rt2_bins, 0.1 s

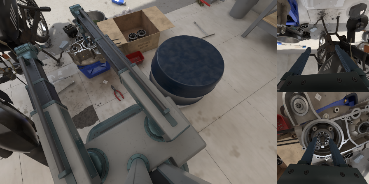R 893 -95 309, 0 0 -100, 44 90 0, 40. L 877 248 407, 81 7 -59, -9 100 0, 80. Camera 15 -31 988, 38 -22 -90, -51 -86 0

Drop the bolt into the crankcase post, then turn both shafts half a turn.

0 128 128 128 128 128 128 236 128 128 128 128 128 128 0
